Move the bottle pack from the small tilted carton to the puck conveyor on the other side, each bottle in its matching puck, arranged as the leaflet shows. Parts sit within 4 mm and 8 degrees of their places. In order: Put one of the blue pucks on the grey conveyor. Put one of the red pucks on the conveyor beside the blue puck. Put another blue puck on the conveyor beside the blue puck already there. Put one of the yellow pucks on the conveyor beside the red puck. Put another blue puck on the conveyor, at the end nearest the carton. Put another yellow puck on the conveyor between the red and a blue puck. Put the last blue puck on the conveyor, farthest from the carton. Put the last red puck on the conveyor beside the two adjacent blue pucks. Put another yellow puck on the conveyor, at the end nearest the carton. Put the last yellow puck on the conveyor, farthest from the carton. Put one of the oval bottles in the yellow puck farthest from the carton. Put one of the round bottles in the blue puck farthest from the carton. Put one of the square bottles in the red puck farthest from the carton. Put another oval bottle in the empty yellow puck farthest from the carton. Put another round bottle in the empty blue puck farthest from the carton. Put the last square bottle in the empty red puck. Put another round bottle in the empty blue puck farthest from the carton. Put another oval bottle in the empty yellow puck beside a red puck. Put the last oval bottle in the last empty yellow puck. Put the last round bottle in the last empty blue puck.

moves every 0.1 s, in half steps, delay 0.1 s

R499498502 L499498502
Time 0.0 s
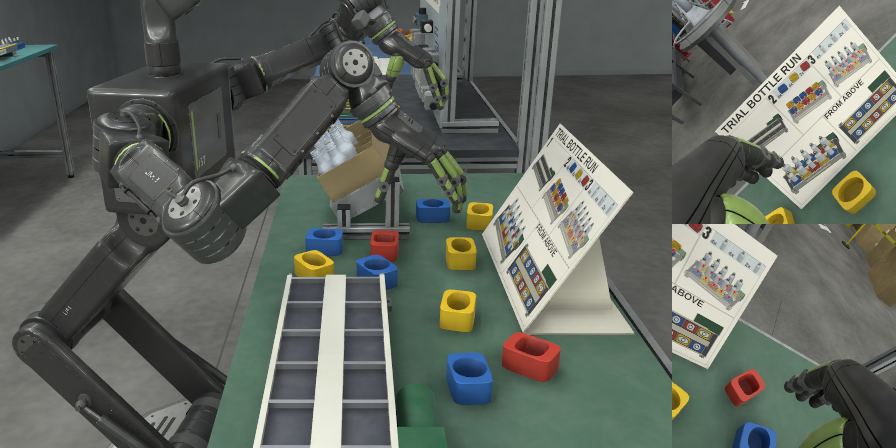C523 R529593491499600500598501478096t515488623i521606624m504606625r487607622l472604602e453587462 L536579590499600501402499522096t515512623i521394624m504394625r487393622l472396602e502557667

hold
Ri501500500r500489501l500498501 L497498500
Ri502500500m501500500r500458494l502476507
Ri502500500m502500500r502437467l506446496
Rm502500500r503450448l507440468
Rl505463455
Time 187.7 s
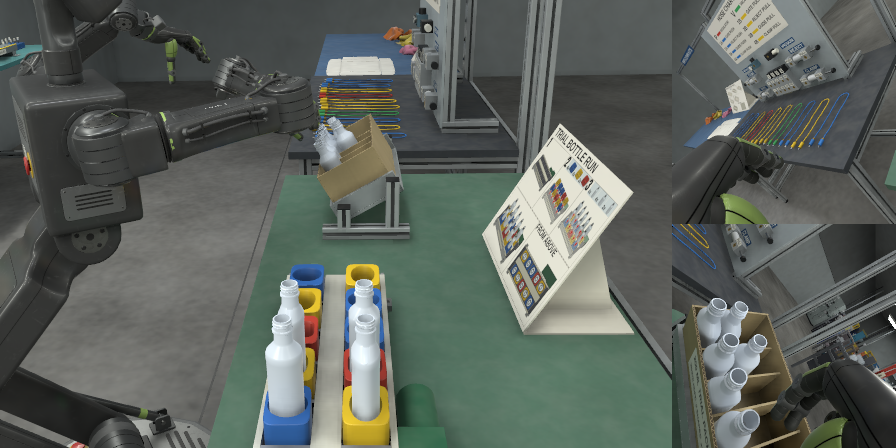C523 R482605639549587497564467569033t515523624i524570625m507570625r490540566l478539559e477570552 L404579697520595523436531429096t515512623i521394624m504394625r487393622l472396602e314578683

R512516517e492510517
R507506501501500498500e498508506
R502498497e500502500
hold
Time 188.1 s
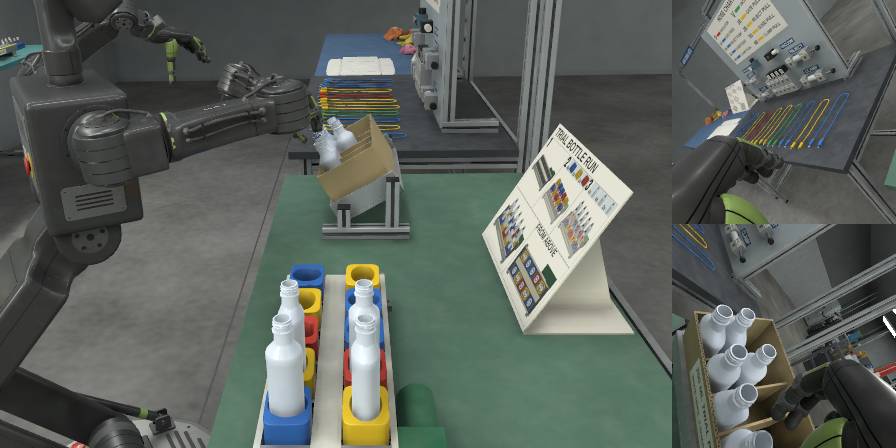C523 R484608643550587496564466569033t515523624i524570625m507570625r490540566l478539559e475572557 L405579697520595523436531429096t515512623i521394624m504394625r487393622l472396602e314579683

hold
R504504501
R512512502
R518526499
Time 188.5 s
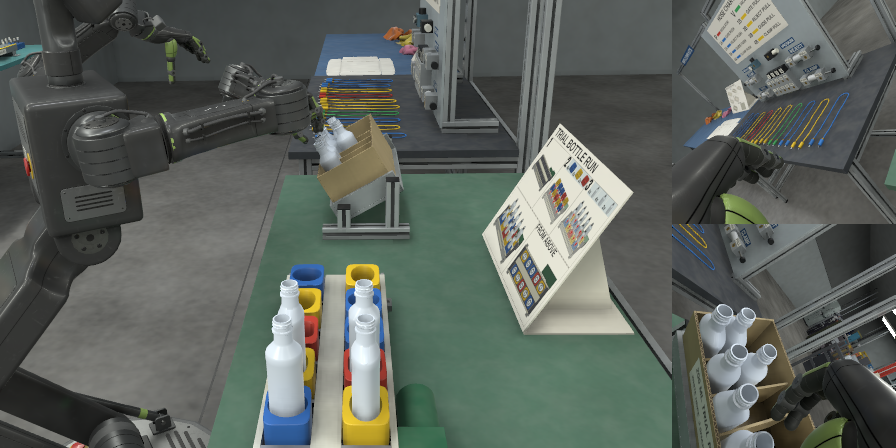C523 R485609644550587497564466569033t515523624i524570625m507570625r490540566l478539559e475572557 L404579697520595523436531429096t515512623i521394624m504394625r487393622l472396602e314579683

R522536497
R520532498
R512520497
R505508497
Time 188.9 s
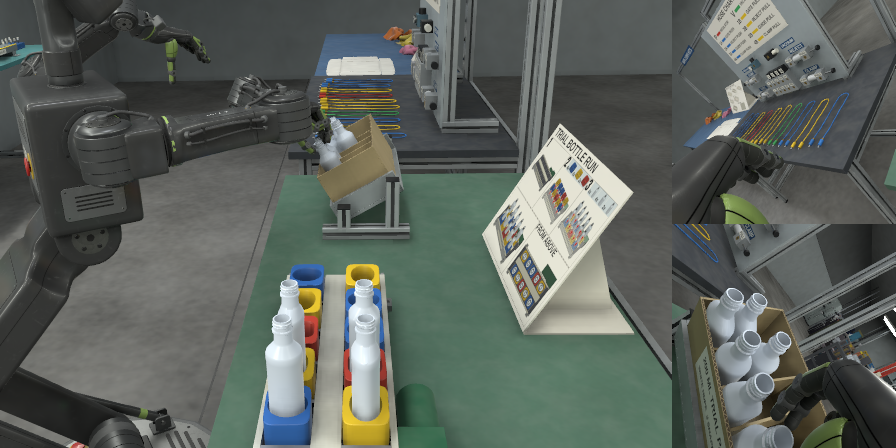C523 R489616644550587496564466569033t515523624i524570625m507570625r490540566l478539559e475576556 L405579697520595523436531429096t515512623i521394624m504394625r487393622l472396602e314579683

hold
hold
hold
Rt500505500i500495500m500495500
hold
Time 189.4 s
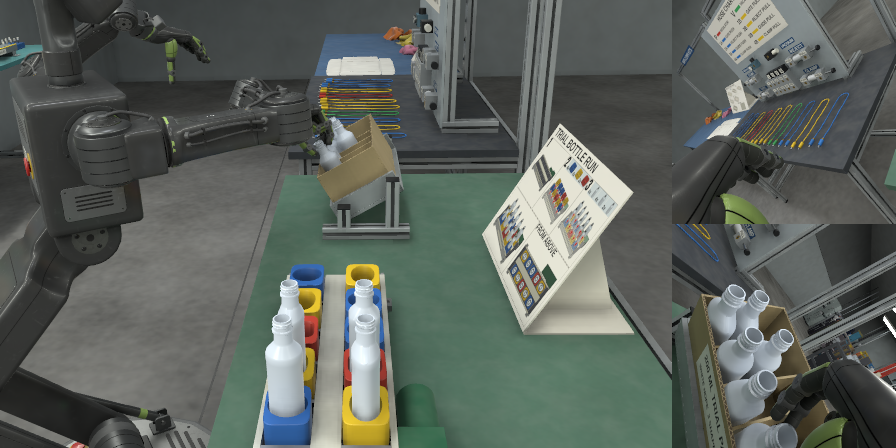C523 R490617644550587497564466569032t515523624i524570625m507570625r490540566l478539559e476577556 L404579697520595523436531429096t515512623i521394624m504394625r487393622l472396602e314579683

Ri500494500m500495500
Rt500504500i500494500m500495500
Rt500504500i500494500m500495500
Rt500504500i500494500m500495500
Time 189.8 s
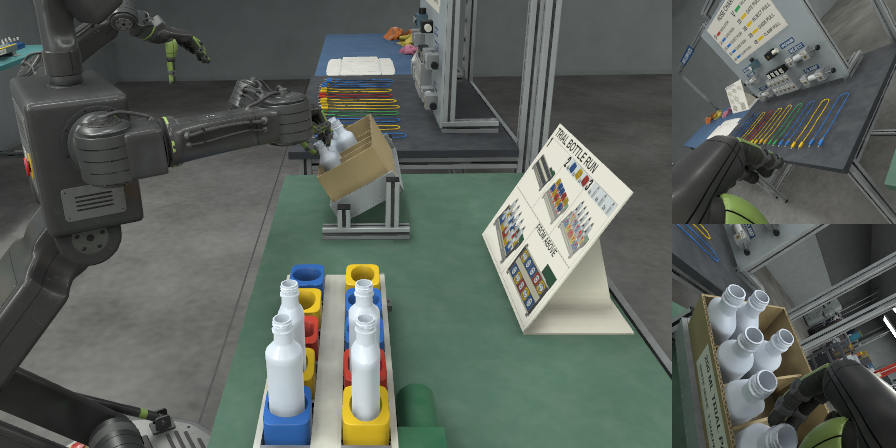C523 R490617644550587497564466569020t515529624i524563626m507563625r490540566l478539559e476577556 L405579697520595523436531429096t515512623i521394624m504394625r487393622l472396602e314579683

Rt500504499i499497499m500498499
Rt501512496i499494497m499495497r500501498l501500498
Rt502521493i498491496m499491496r500500497
Rt502522492i498490496m499490496r500500497l501500497
R494490498i498489497m500490496r500500497
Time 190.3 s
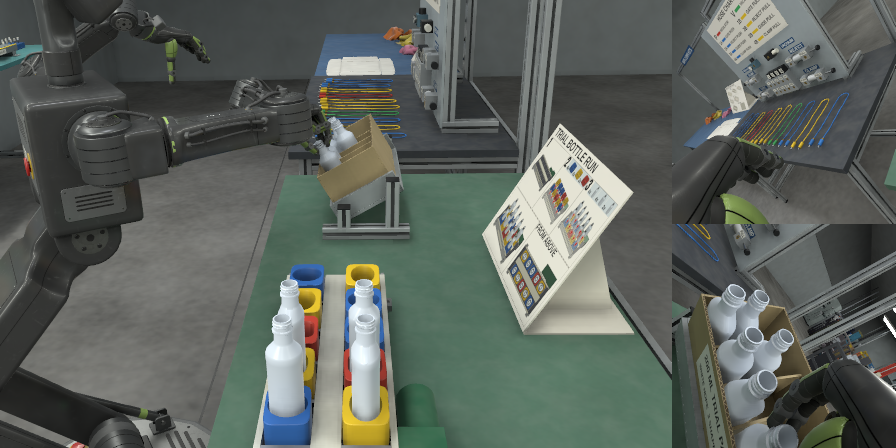C523 R490617644550587497564466569016t515531624i524561625m506562625r490541564l479539558e476577556 L405579697520595523436531429096t515512623i521394624m504394625r487393622l472396602e314579683

R487476497t502521493r500500497l500500498
R474452500i498488496r500500497l500500498e493470509
R459428500r500500497l500501498e486456517
R450412499e482450519
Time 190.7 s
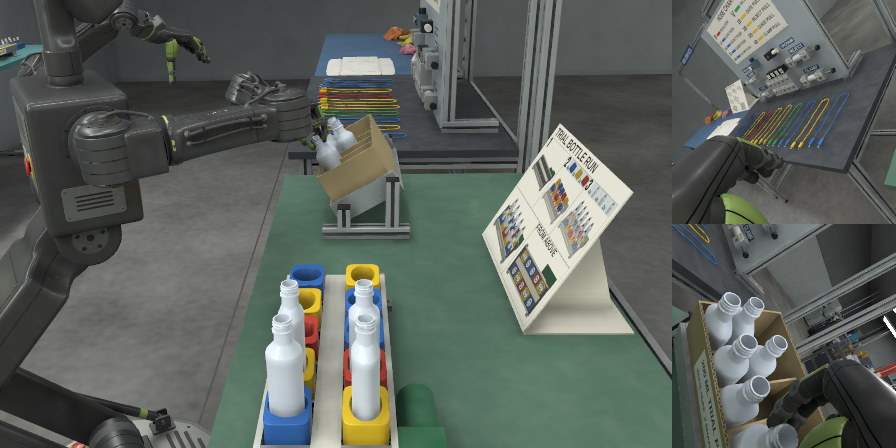C523 R487612644550587497564466569015t515531624i524561626m506561625r490540561l479539555e475574557 L405579697520595523436531429096t515512623i521394624m504394625r487393622l472396602e314579683

R447408499r500501497l500501498e478450521
R457414486e484454510
R473430463500502503500e499464489
R494450434501502506500r499501499l500501498e518474458
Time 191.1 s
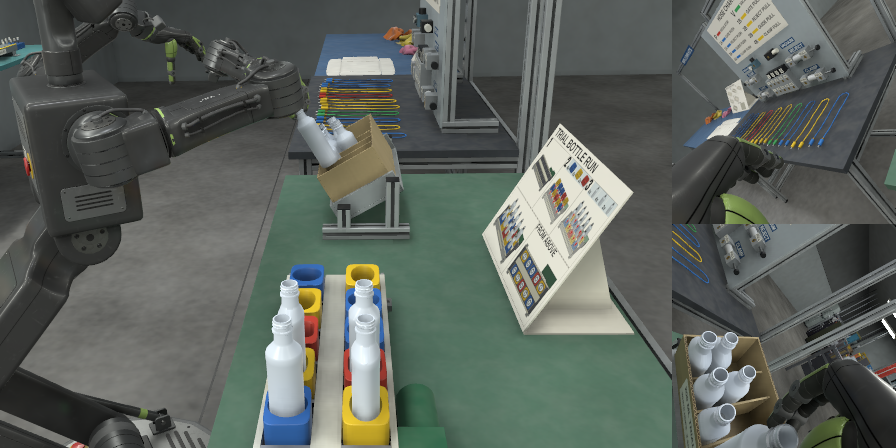C523 R476593644550587497564466569015t515531624i524560625m506561625r490541557l479541553e472564560 L404579697520595523436531429096t515512623i521394624m504394625r487393622l472396602e314579683

R509468408501500506500e533486429
R519476392499500507500e536480406
R523480388500500510500r500502499e531474394
R523484388500500510500e526484390
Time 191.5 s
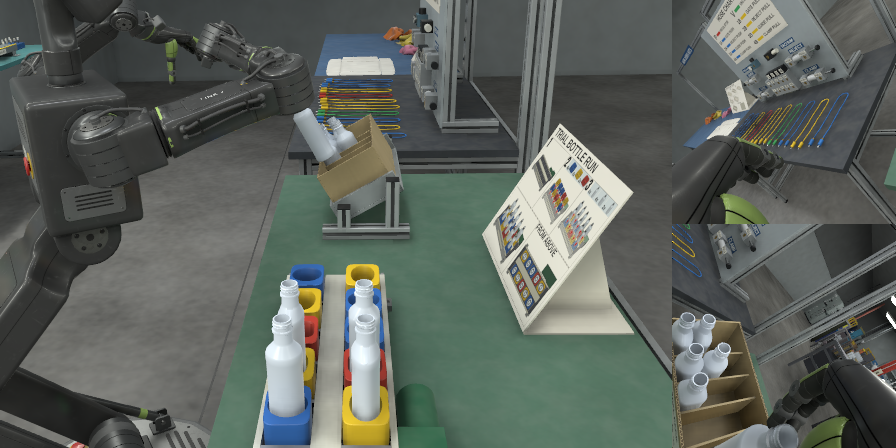C523 R477585626546589497565468569015t515531624i524560625m506561625r490542556l478542551e478559545 L405579697520595523436531429096t515512623i521394624m504394625r487393622l472396602e314579683

R523486388500500510500e520500391
R523488388500500510500e514510389
R526490387500500510500e505514384
R526492387498500512500
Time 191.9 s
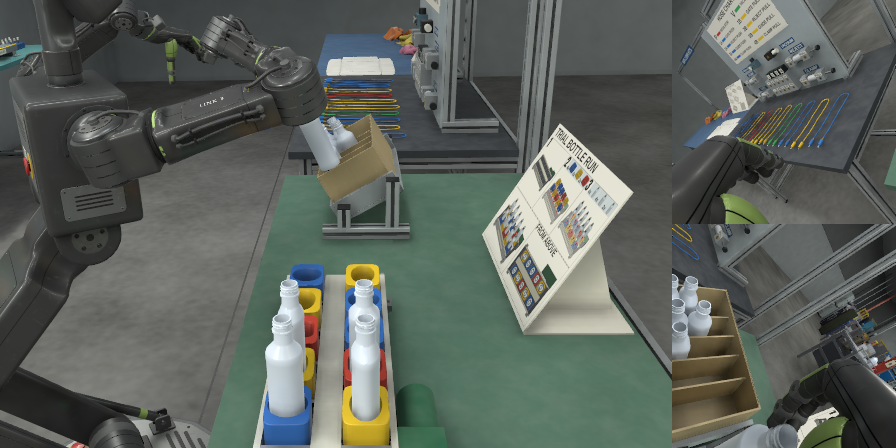C523 R481582602540592498567472569015t515531624i524560625m506561625r490543556l478542551e482558520 L404579697520595523436530429096t515512623i521394624m504394625r487393622l472396602e314579683

R524492386498500512500
R523494388498500512500
R524496389498502512500
R524496389501502511500
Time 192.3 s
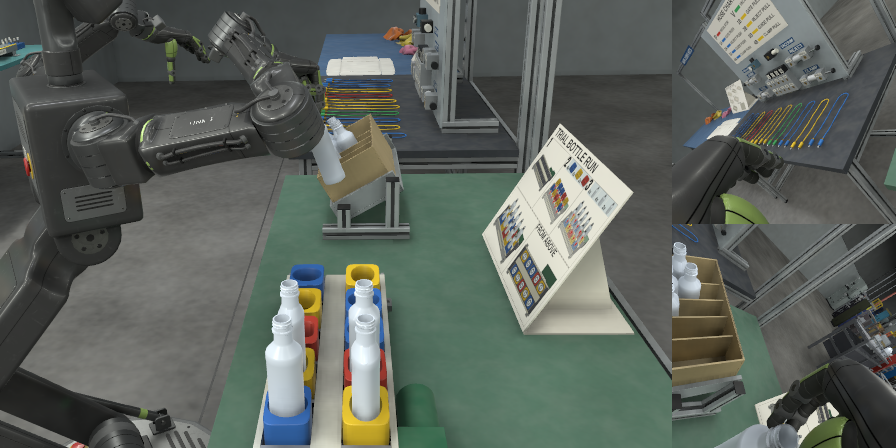C523 R486581578533595498569478569015t515531624i524560625m506561625r490543556l478542551e480563494 L404579697520595523436531429096t515512623i521394624m504394625r487393622l472396602e314579683

R524498389501500511500
R524500389498500512500
R524502389498500512500
R524504389500500513500
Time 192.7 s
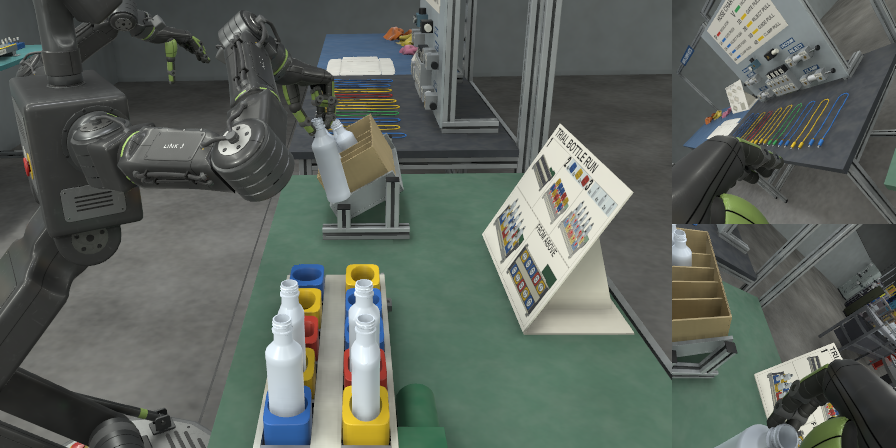C523 R491581554525597499571483569015t515531624i524560625m506561625r490543556l478542551e468570469 L404579697520595523436531429096t515512623i521394624m504394625r487393622l472396602e314579683

R524504389501500511500
R526506390500500510500
R525508392498500512500
R525510392498500512500
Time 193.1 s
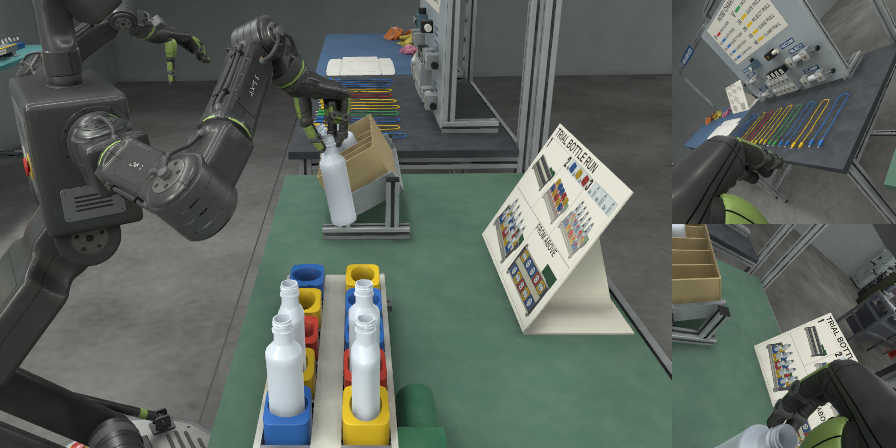C523 R496582530517599499572488569015t515531624i524560625m506561625r490543556l478542551e450576452 L404579697520595523436531429096t515512623i521394624m504394625r487393622l472396602e314579683

R525510392500500510500
R525512392500500510500
R525514392498500509500e457510481
R525518392498500509500e466510485
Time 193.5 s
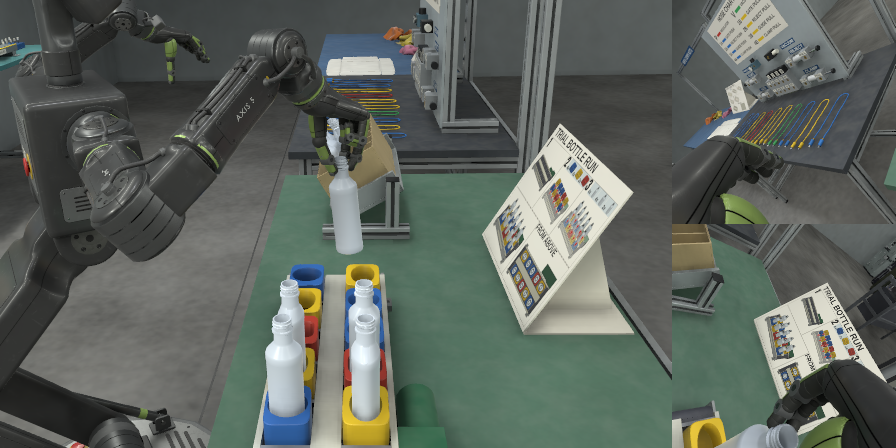C523 R500584506508600500572494569015t515531624i524560625m506561625r490543556l478542551e436578444 L404579697520595523436531429096t515512623i521394624m504394625r487393622l472396602e314579683

R526518393499500507500e472506490
R524522396499500507500e478502493
R522528405499500507500e484502495
R516532428498500506500e488502496
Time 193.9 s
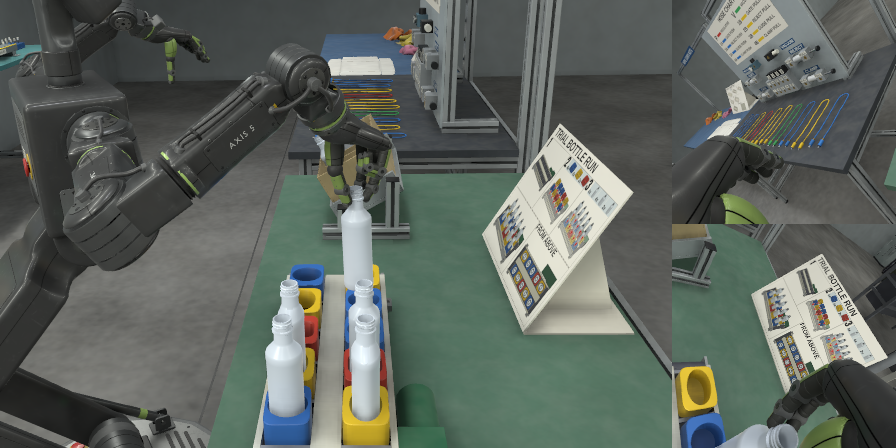C523 R505589482502600500572498569015t515531624i524560625m506561625r490543556l478542551e429580442 L404579697520595523436531429096t515512623i521394624m504394625r487393622l472396602e314579683

R510534459e488502496
R505524484e490502497
R502510497e494502498
Re498500499
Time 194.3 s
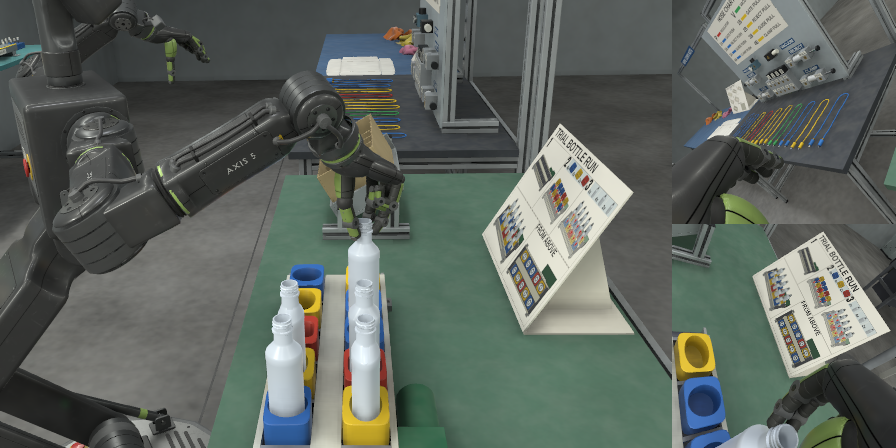C523 R507596471500600500572500569015t515531624i524560625m506561625r490543556l478542551e427580441 L404579697520595523436531429096t515512623i521394624m504394625r487393622l472396602e314579683

hold
hold
hold
hold
R501498506
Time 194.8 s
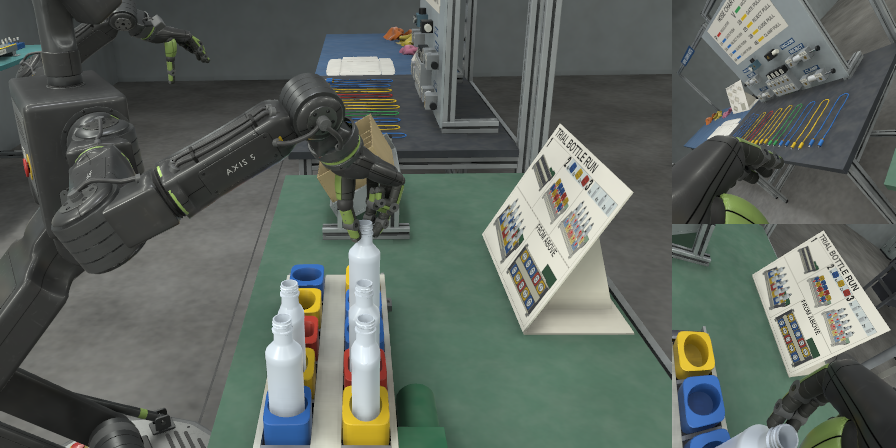C523 R507596471500600499572501569015t515531624i524560625m506561625r490543556l478542551e427580441 L404579697520595523436531429096t515512623i521394624m504394625r487393622l472396602e314579683

hold
R502500504
R500500503502500501500
hold
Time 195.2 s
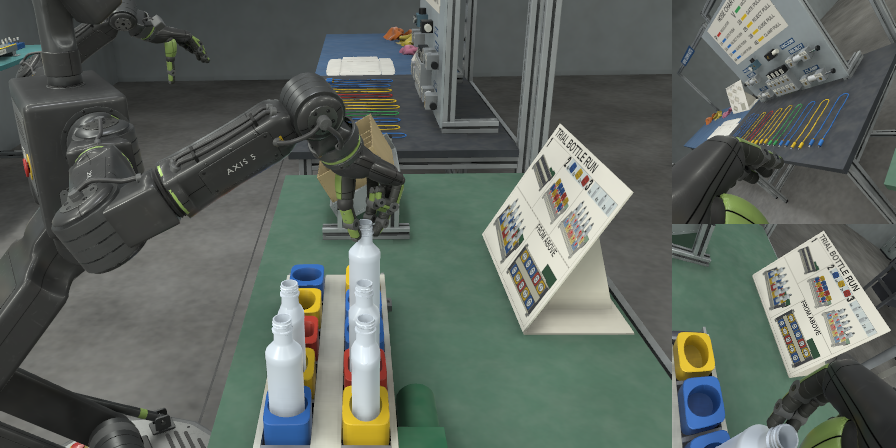C523 R507596472500600499572501569015t515531624i524560625m506561625r490543556l478542551e427580441 L404579697520595523436531429096t515512623i521394624m504394625r487393622l472396602e314579683

R502498501
R500508503501502498500
R499520504502504497500
R498528503
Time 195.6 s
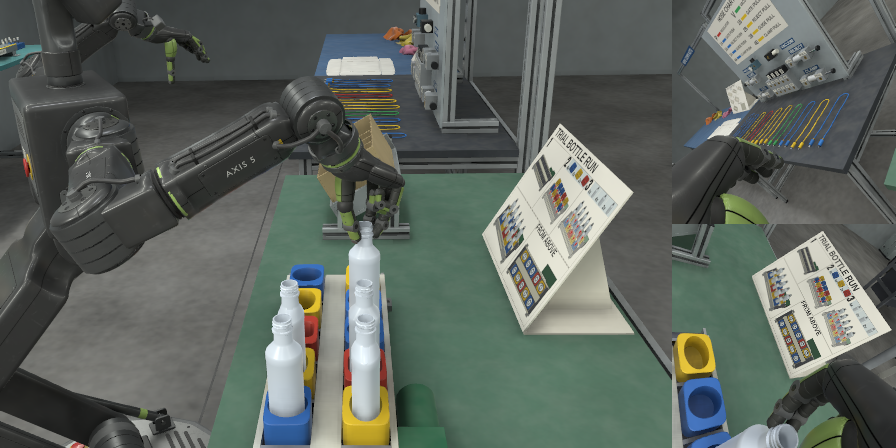C523 R507598472500600501573499568015t515531624i524560625m506561625r490543556l478542551e426580441 L404579697520595523436531429096t515512623i521394624m504394625r487393622l472396602e314579683

R499530502
R499532502
R500532503
R500530503
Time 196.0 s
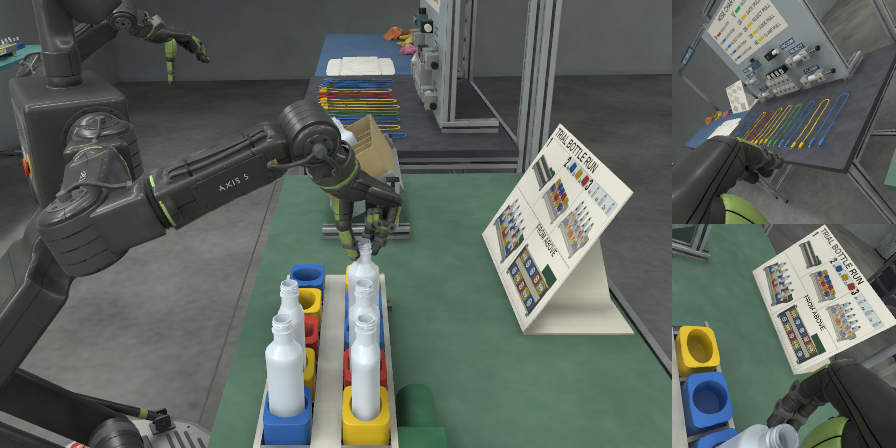C523 R507605472501600501573499568015t515531624i524560625m506561625r490543556l478542551e422581440 L404579697520595523436531429096t515512623i521394624m504394625r487393622l472396602e314579683

R502524501e494508501
R500514500
hold
hold
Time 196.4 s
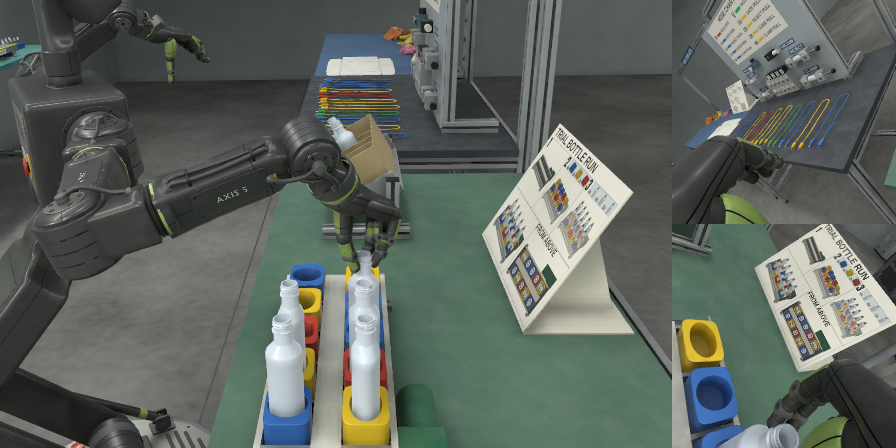C523 R507609472501600501574498568015t515531624i524560625m506561625r490543556l478542551e421582440 L404579697520595523436531429096t515512623i521394624m504394625r487393622l472396602e314579683

R502502501
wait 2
Rt503519493i498490496m499491496
Rt501509498i499495499m500496499
Rt500499500i500501500m500501500
Rt500497500i500502500m500503500
Rt500496500i500504500m500504500
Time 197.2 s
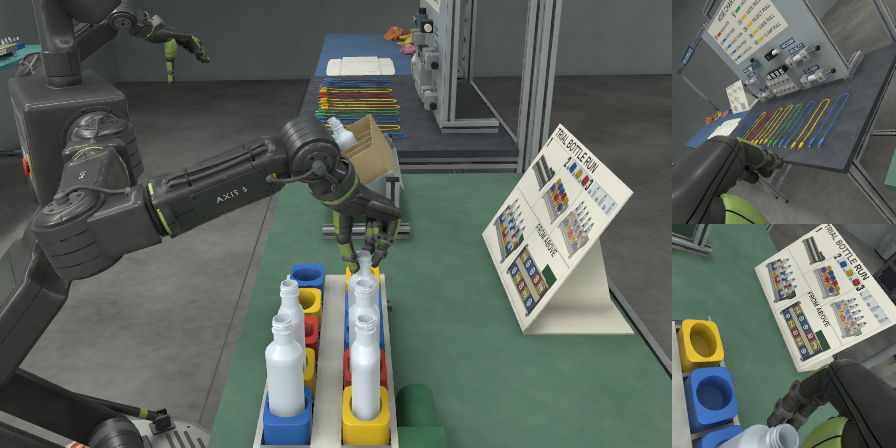C523 R507609472501600501574498568018t514530624i524562626m506563625r490543556l478542551e421582440 L404579697520595523436531429096t515512623i521394624m504394625r487393622l472396602e314579683

Rt500493500i500509500m500508500r500499502l500499501
Rm500506500r500498506l501498505
Rt501497500i500505500r500499504l500499504
Ri500501500r500497504l501499506
